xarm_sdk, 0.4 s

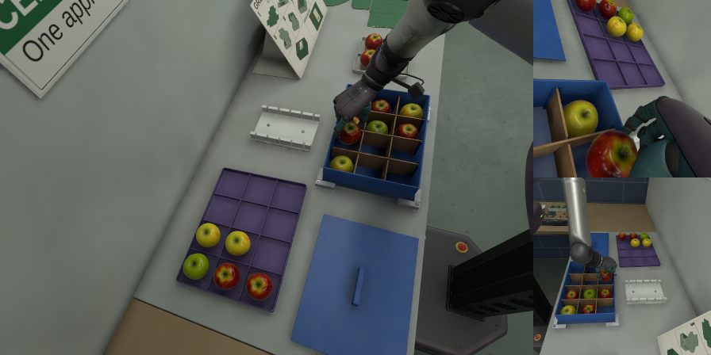R 483 -149 109, 1 1 -100, 70 71 1, 38, tips 15 10 125, 15 82 125, 6 45 63, -10 43 56, -22 42 51. Base. Camera 451 376 770, 27 -42 -87, -94 -33 -13
arm.set_servo_cartesian([482.8, -149.3, 109.0, 179.2, 0.1, 135.5])
arm.set_gripper_position(339)
arm.move_thumb(15.1, 10.4, 124.6)
arm.move_index(15.3, 82.0, 125.4)
arm.move_middle(6.1, 45.3, 62.7)
arm.move_ring(-10.1, 42.5, 55.8)
arm.move_little(-22.0, 42.1, 51.0)
base.move(0.0, 0.0, 0.0)

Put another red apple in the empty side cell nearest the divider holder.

arm.set_servo_cartesian([481.9, -150.0, 66.0, 179.1, 0.1, 135.5])
arm.set_gripper_position(212)
arm.move_thumb(15.1, 13.4, 124.6)
arm.move_index(15.3, 79.0, 125.4)
arm.move_middle(6.1, 44.6, 62.4)
arm.move_ring(-10.6, 42.1, 56.4)
arm.move_little(-21.4, 41.7, 51.2)
